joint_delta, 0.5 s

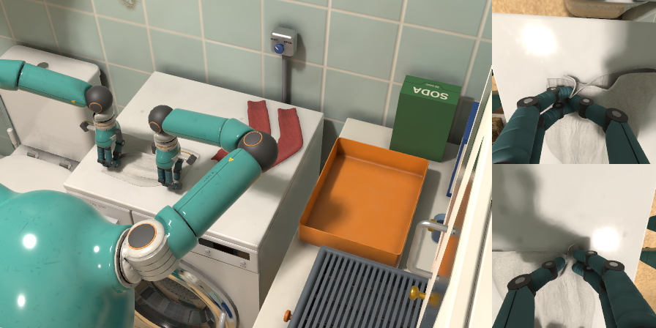R joints 121 56 -87 113 99 -79 -98, 446 -77 868, 0 0 -100, -100 0 0, 10, tips 0 -22 146, 12 6 147, -12 4 147. L joints 129 61 -101 113 -77 70 73, 461 117 865, 0 0 -100, 100 -2 0, 0, tips 0 1 140, 12 -9 143, -12 -1 140. Torso joints 384. Base. Camera -564 -744 2181, 63 28 -72, 37 -93 -3

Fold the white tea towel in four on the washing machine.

R496499497497498502498490t500529486i500478488m500476486 L499500499500498499500500t500482489i500518492m500509496 B500500500
